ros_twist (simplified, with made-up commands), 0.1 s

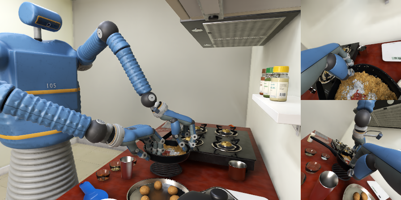R 729 123 121, 15 49 -86, 24 82 52, 0, tips 26 63 197, 36 87 200, 7 89 199, -22 99 194. L 834 314 124, 22 4 -97, -65 -74 -18, 0, tips 27 -65 196, 41 -89 199, 10 -88 198, -19 -69 90. Camera 1216 -583 486, -56 82 -13, 83 56 2

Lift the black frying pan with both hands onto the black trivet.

right_twist: {linear: {x: 0.000, y: -0.001, z: -0.113}, angular: {x: 0.00, y: 0.00, z: 0.00}}
right_gripper: {position: 0.000}
right_thumb: {thumb_x: 0.000, thumb_y: 0.000, thumb_z: 0.000}
right_index: {index_x: 0.000, index_y: 0.000, index_z: 0.000}
right_middle: {middle_x: 0.000, middle_y: 0.000, middle_z: 0.000}
right_ring: {ring_x: 0.000, ring_y: 0.000, ring_z: 0.000}
left_twist: {linear: {x: 0.000, y: -0.003, z: -0.117}, angular: {x: 0.00, y: 0.00, z: 0.00}}
left_gripper: {position: 0.000}
left_thumb: {thumb_x: 0.000, thumb_y: 0.000, thumb_z: 0.000}
left_index: {index_x: 0.000, index_y: 0.000, index_z: 0.000}
left_middle: {middle_x: 0.000, middle_y: 0.000, middle_z: 0.000}
left_ring: {ring_x: 0.000, ring_y: 0.000, ring_z: 0.000}
